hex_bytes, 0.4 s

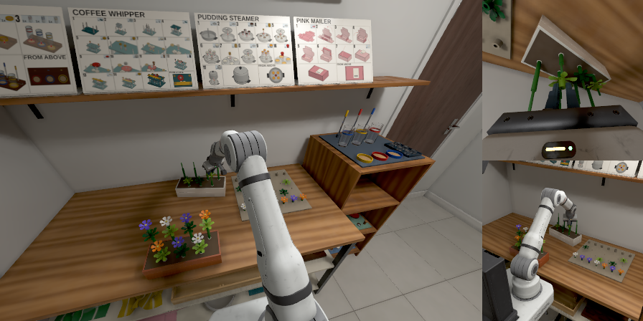R -181 588 745, -34 87 36, -73 0 -69, 12. Base. Camera 765, 0 56 83, 100 0 0

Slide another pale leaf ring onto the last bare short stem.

8217FF83E800800800FFF800800800
